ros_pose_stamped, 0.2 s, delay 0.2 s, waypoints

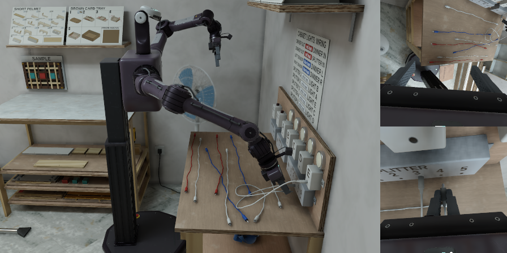R 620 -581 931, 54 -6 -84, -11 -99 0, 10. L 460 259 1275, 6 -49 -87, -7 -87 49, 110. Base. Camera 203 -1640 1622, 4 93 -37, 100 -5 -1
right_pose: {position: {x: 0.6204, y: -0.5815, z: 0.9311}, orientation: {x: 0.957, y: -0.055, z: 0.284, w: 0.017}}
right_gripper: {position: 0.0102}
left_pose: {position: {x: 0.4600, y: 0.2592, z: 1.2747}, orientation: {x: 0.966, y: -0.028, z: 0.040, w: 0.254}}
left_gripper: {position: 0.1100}
base: {forward: 0.0000, left: 0.0000, turn_left: 0.000}

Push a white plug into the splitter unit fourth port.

right_pose: {position: {x: 0.6283, y: -0.5818, z: 0.9312}, orientation: {x: 0.957, y: -0.055, z: 0.284, w: 0.016}}
right_gripper: {position: 0.0001}
left_pose: {position: {x: 0.4599, y: 0.2598, z: 1.2747}, orientation: {x: 0.966, y: -0.028, z: 0.041, w: 0.255}}
